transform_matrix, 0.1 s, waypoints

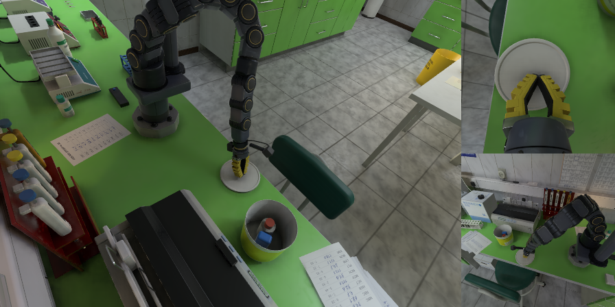R 369 110 27, 34 -9 -94, 20 -97 16, 0. Camera 652 -254 644, -44 47 -76, 62 78 12
matrix: 0.918 0.198 0.344 0.369 0.241 -0.967 -0.085 0.110 0.315 0.161 -0.935 0.027; gripper: 0.000

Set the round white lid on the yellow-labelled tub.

matrix: 0.921 0.191 0.339 0.365 0.234 -0.968 -0.088 0.131 0.312 0.160 -0.937 0.027
